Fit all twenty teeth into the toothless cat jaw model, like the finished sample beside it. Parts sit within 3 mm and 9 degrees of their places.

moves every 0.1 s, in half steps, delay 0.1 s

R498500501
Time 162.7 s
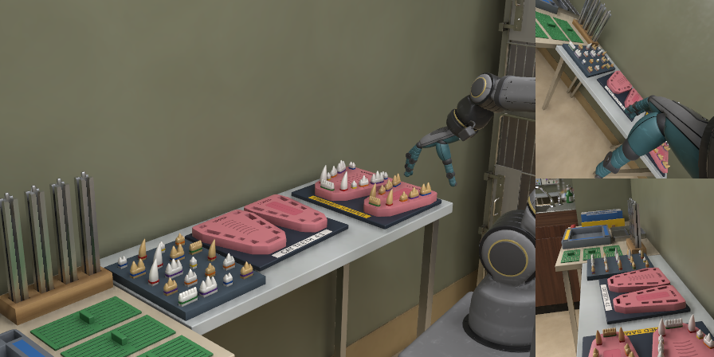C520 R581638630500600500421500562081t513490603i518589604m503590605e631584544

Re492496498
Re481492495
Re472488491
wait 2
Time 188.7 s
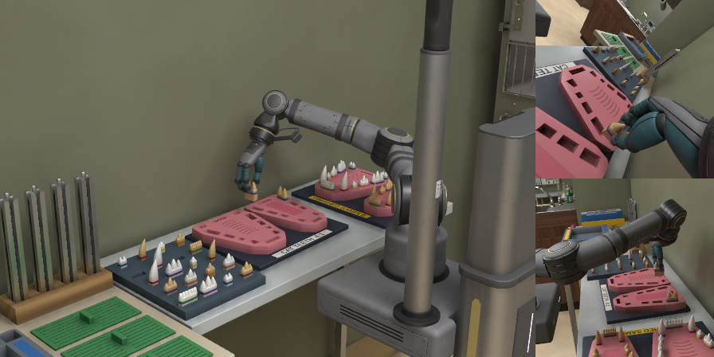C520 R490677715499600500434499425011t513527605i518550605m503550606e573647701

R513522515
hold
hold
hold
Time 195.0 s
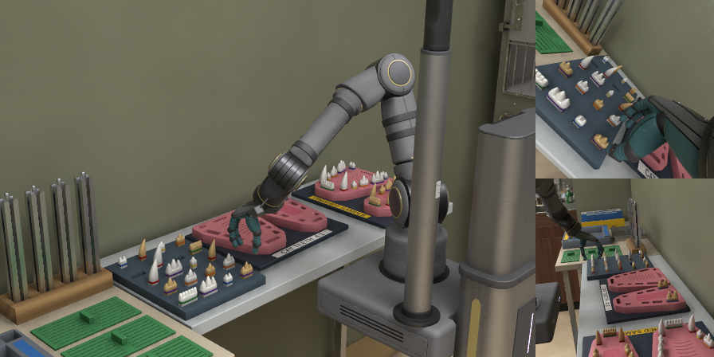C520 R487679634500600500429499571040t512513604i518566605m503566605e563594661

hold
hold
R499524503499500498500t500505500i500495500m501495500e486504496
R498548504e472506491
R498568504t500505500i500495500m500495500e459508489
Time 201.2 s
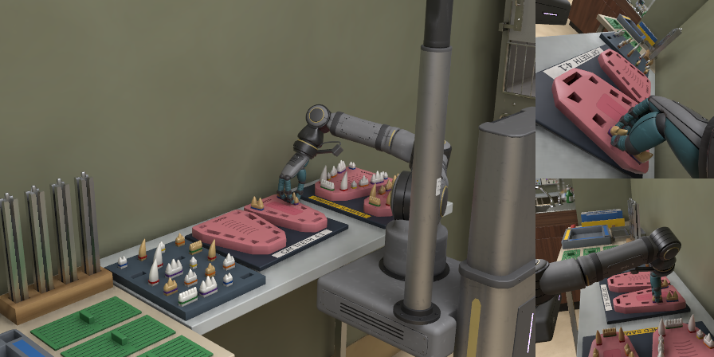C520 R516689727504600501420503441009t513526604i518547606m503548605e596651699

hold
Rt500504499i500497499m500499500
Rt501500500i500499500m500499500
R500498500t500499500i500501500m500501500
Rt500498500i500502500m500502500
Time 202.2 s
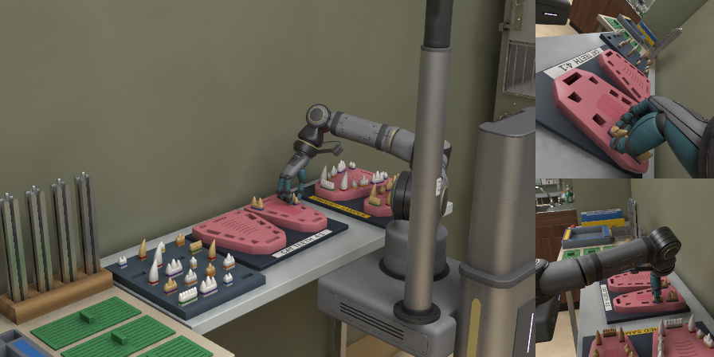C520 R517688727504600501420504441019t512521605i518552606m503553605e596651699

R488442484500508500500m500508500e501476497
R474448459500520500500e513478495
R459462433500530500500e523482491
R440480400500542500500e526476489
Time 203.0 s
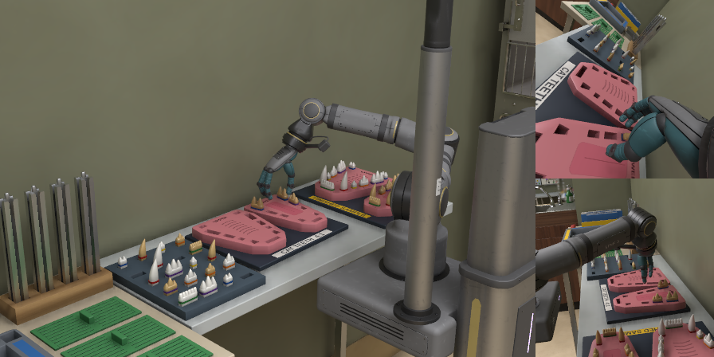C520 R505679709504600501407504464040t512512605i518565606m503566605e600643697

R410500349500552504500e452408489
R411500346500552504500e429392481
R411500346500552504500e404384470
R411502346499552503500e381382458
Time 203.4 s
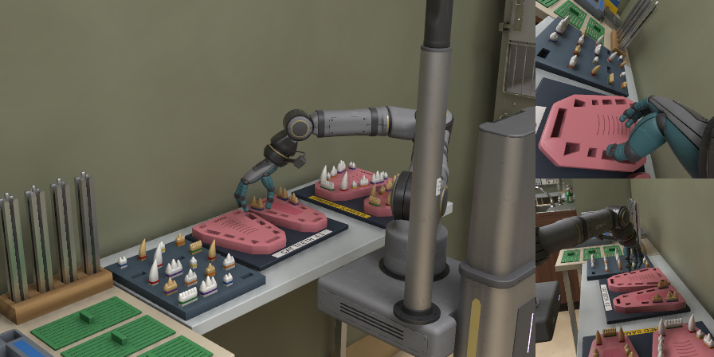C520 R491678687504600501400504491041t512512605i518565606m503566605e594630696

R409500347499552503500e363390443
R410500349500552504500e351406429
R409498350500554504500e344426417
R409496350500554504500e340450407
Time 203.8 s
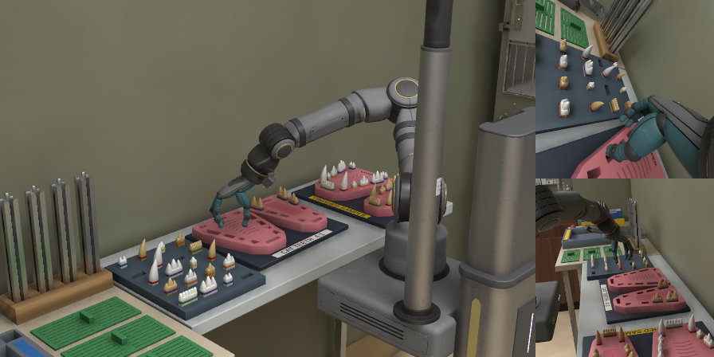C520 R478679664504600500402504518041t512512605i518565606m503566605e574613689

R409496350500554504500e340474398
R410494349501554506500e341498393
R412496348501552506500e346518385
R419496355500552504500e360534382
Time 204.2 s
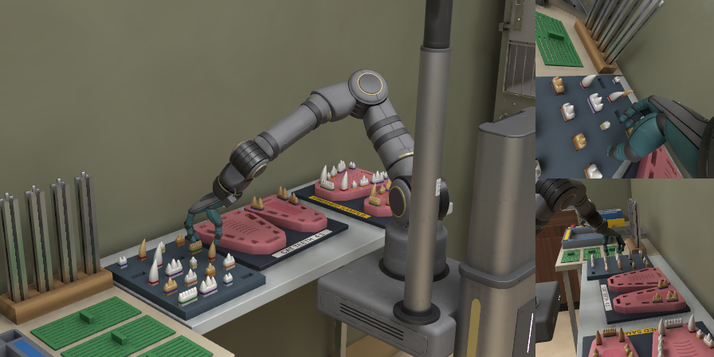C520 R464679642503600500411502545041t512512605i518565606m503566605e549607675

R428498371500548504500e379544383
R446500398501540502500
R463500427501528502500
R479500456501516502500
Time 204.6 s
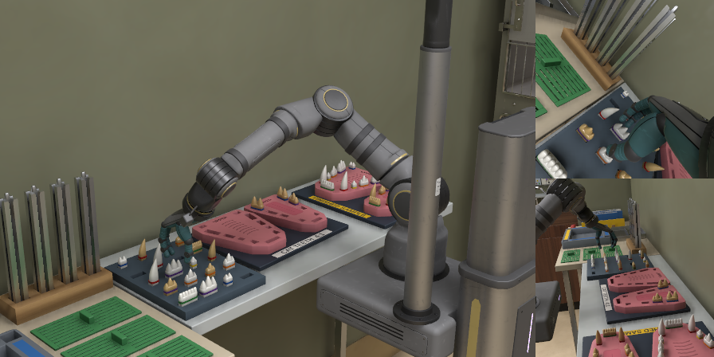C520 R451679622501600500425501566041t512512605i518565606m503566605e530613658

hold
hold
hold
hold
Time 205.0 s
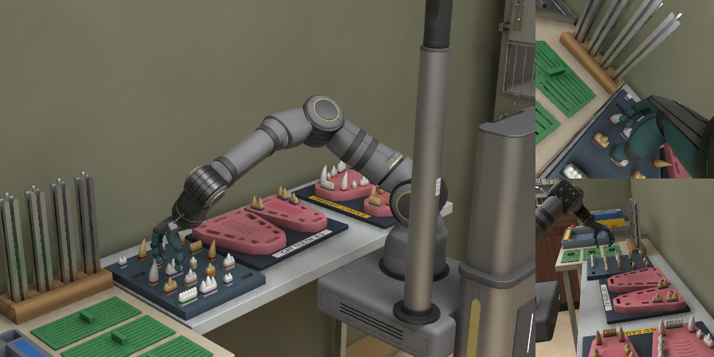C520 R449679616500600500430500572041t512512605i518565606m503566605e525615652

hold
R501524502t501506500i499494499m500495500
R501548502
R501568502i500494500
R501570502t500505500i500496500m500495500
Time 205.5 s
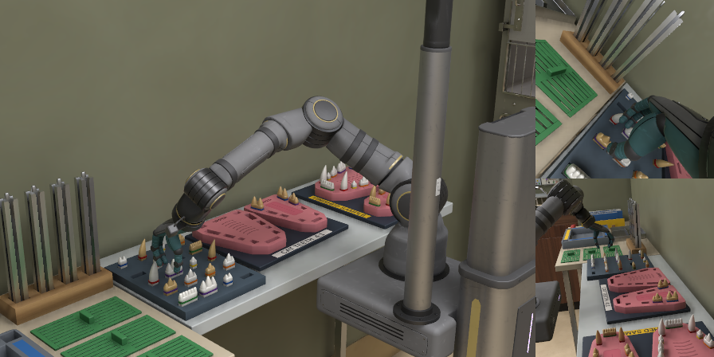C520 R449681616500600500430500571033t513516605i518561605m503562605e525616652

R501554502t500504500i500496500m500496500
R502538503t500504500i500495500m500496500
Rt500505500i500495500m500495500e493514504
Rt500505500i500495500
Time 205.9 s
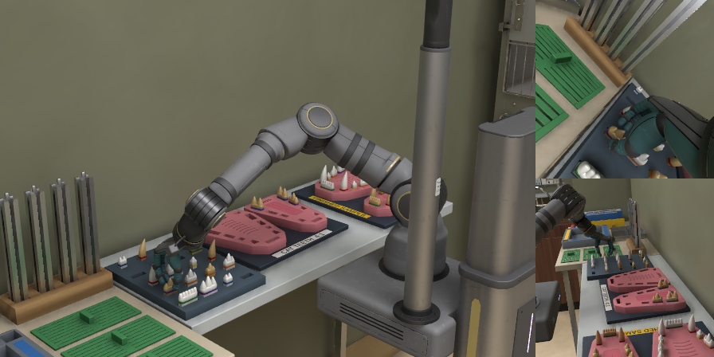C520 R449691616500600500430500571024t513521605i518556605m503557605e523619651

Rt500505500i500495500m500495500
Rt500505500i500495500m500495500
Rt500505500i500495500m500495500
Rt500505500i500495500m500495500
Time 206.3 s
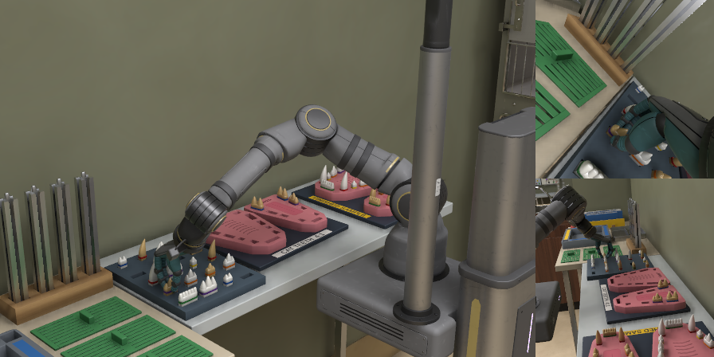C520 R449692616500600500430500572013t513526605i518551605m503552605e522621652

Rt500500499i500500499m500497500
Rt500505498i500497498m500499499
R501492502t500509497i500495498
R501478502
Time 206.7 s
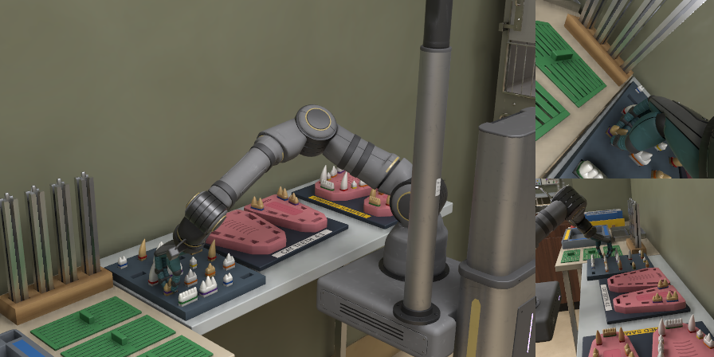C520 R449692616500600500430500572010t513526605i518549605m503549606e522621652

R503454505500498500500
R507428512500494500500t501507498m500497499
R517412529500482500500
R529408555500468500500e570440561
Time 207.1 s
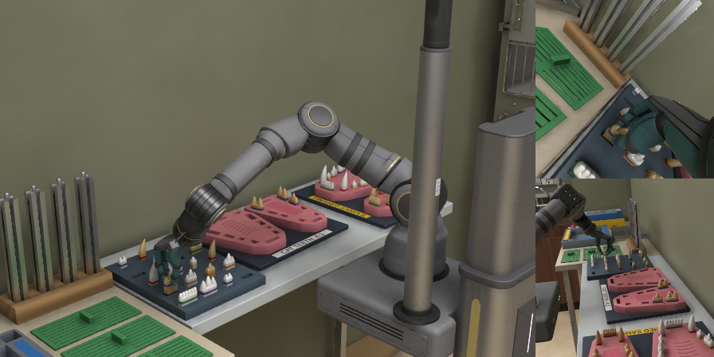C520 R449687617500600500429500571009t512528604i518549605m503551605e524618652

R543422583500452500500e598440589
R559448611500440500500e621448610
R572472629500432500500e642464619
R581488640500430500500e653488622
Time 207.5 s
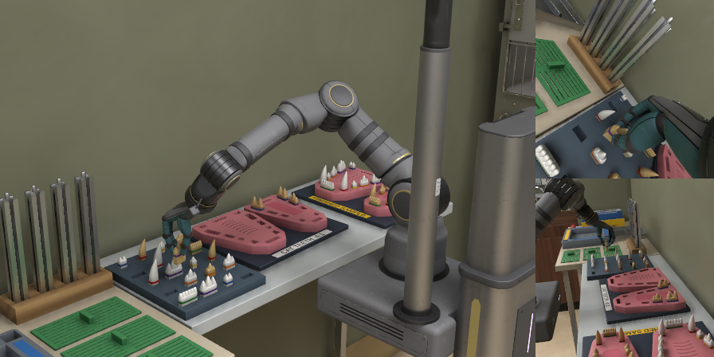C520 R454674627500600500417500555009t513528604i518549605m503550605e537609664

R582494647500428500500e655516621
R583496648500428500500e655548616
R581496649500428500500e649578610
R581496649500430500500e640604599
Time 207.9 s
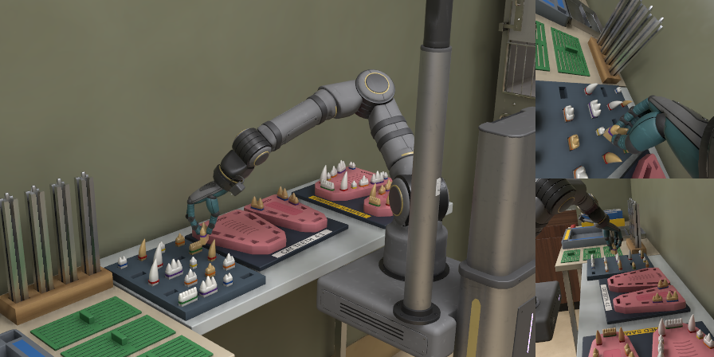C520 R466673648501600500402501520009t513528604i518549605m503550605e559609682

R580496650501430502500e626622582
R580498650501428502500e609630564
R581500649501426502500e584630546
R580500648500426500500e559614531
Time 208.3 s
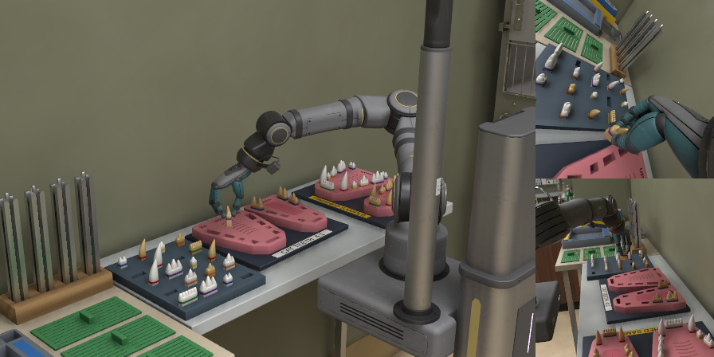C520 R478673670500600500401500484009t513528604i518549605m503550605e580626696

R582504647500426500500e533600520
R582506647500426500500
R578520640499426498500
R572540629499428498500
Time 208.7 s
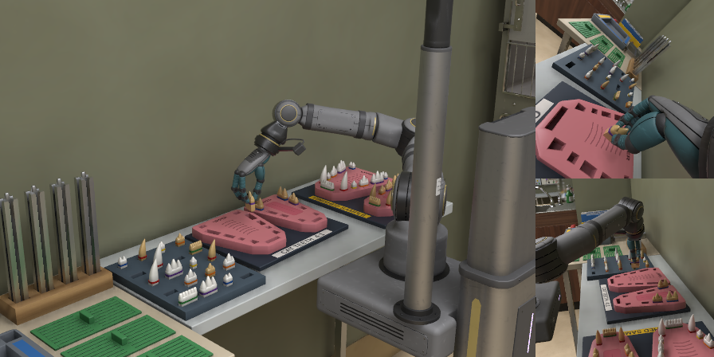C520 R491673692500600500414500449009t513528604i518549605m503550605e588642700

R561554606501436497500
R546556580501450497500
R530546552502466499500
hold
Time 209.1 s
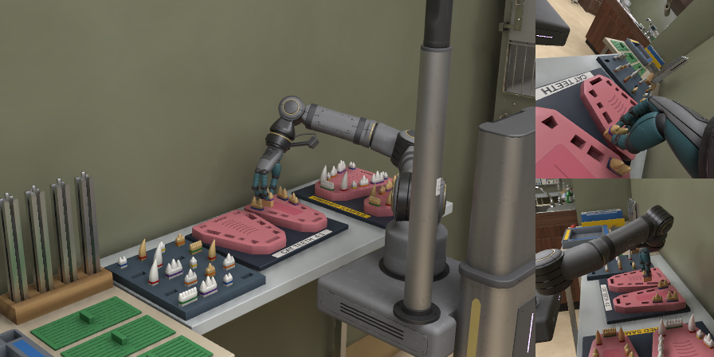C520 R501679710499600499436499423009t513528604i518549605m503550605e585649701

hold
hold
R501502502
hold
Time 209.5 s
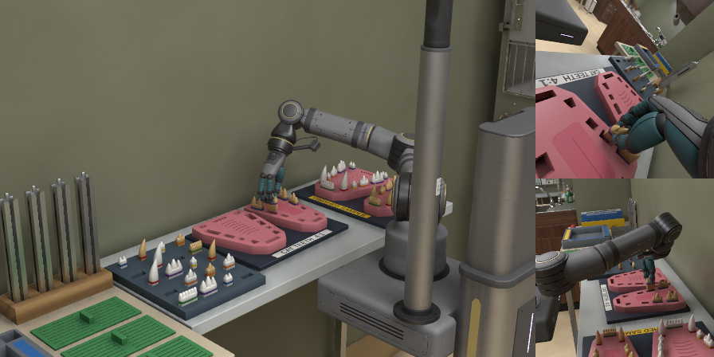C520 R503683713499600500443499418009t513528604i518549605m503550605e583650701

hold
R500502500e500508500
R500504500496504500500
R500508500
R500510500496506500500
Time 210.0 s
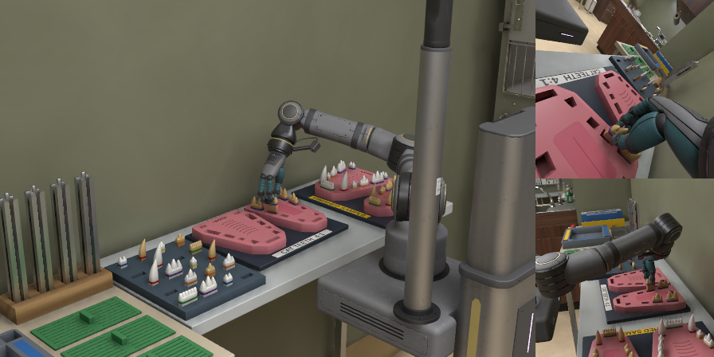C520 R503683713500600499442499418009t513528604i518549605m503550605e583651701

R500512500
R502514499
R502514499
R500514500t502507498
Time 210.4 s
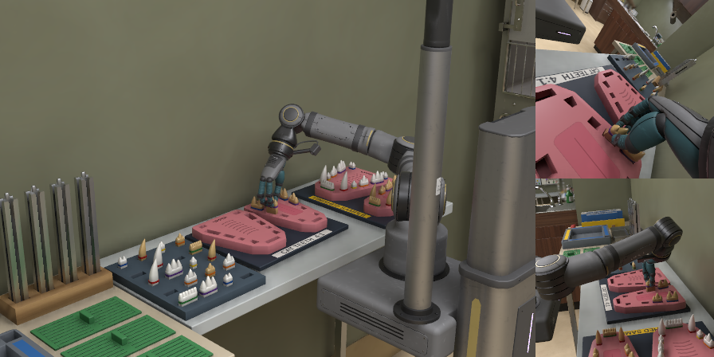C520 R503685713500600498441498420009t513528604i518549605m503550605e584652701

R500514500
R500514500
R500512500
R500512500
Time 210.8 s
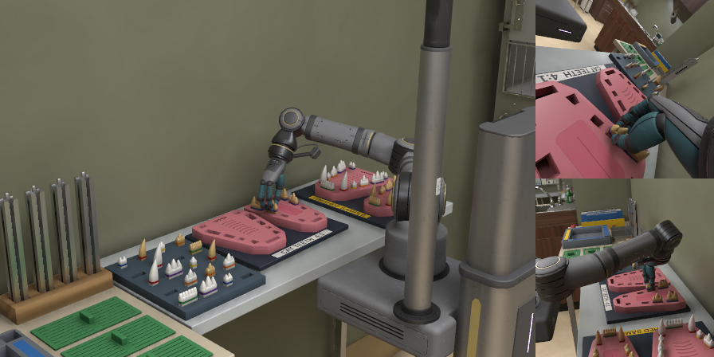C520 R503688713500600498441498420009t513528604i518549606m503550605e584653701

R500510500
hold
hold
hold
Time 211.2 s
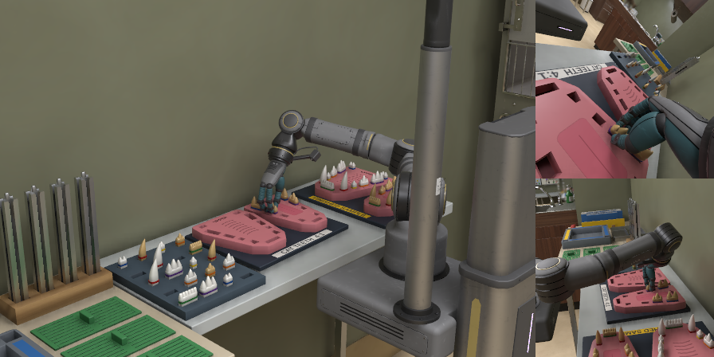C520 R503689713499600498441498420009t513528604i518549606m503550605e584654701

Rt501505499i499496499
Rt500502500i500499500m500499500
R500498500t500499500i500501500m500501500
Rt500499500i500502500m500502500
R501496502t500498500i500502500m500503500
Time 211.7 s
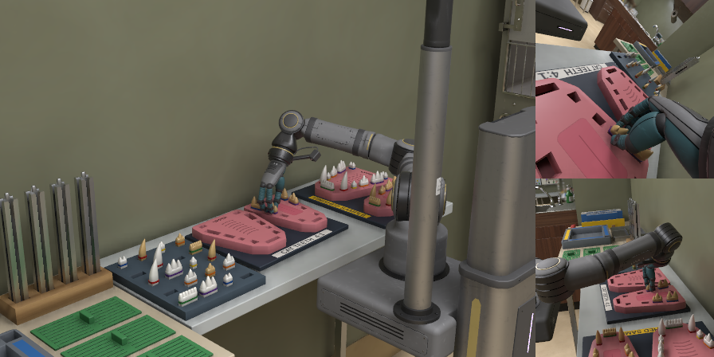C520 R503689713500600498441498420010t513527605i518549606m503550605e584654701

R501494502t500498500i500503500m500503500
R500486500t500495500i500507500m500506500
R500474500t500490500i500512500m500510500
R495456496500504500500t500490500i500512500m500511500
